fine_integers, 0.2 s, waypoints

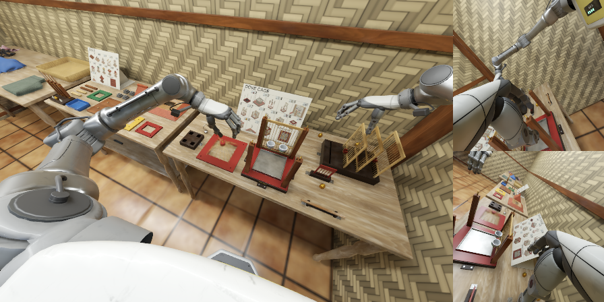R 754 -323 327, 4 7 -100, 52 85 8, 104, tips 9 -10 133, 25 109 136, 6 113 136, -11 113 132. L 533 153 328, 1 -35 -94, -2 94 -35, 44, tips 14 -20 134, 25 -81 136, 6 -81 135, -11 -82 131. Base. Camera 129 23 735, 61 20 -77, 31 -95 0
75429,-32335,32722,8507,29989,1202,10370,876,-998,13306,2461,10867,13599,631,11258,13559,-1116,11335,13151,53328,15309,32834,-383,30871,-5498,4415,1364,-2048,13394,2495,-8050,13555,644,-8115,13539,-1109,-8169,13116,0,0,0

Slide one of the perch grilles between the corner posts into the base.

75452,-32423,32669,8509,29998,1199,10370,873,-1061,13283,2526,11214,13511,628,11278,13557,-1090,11330,13095,53347,15218,32821,-380,30883,-5490,4465,1385,-2101,13402,2497,-8036,13545,641,-8124,13551,-1114,-8237,13112,2887,-4794,470
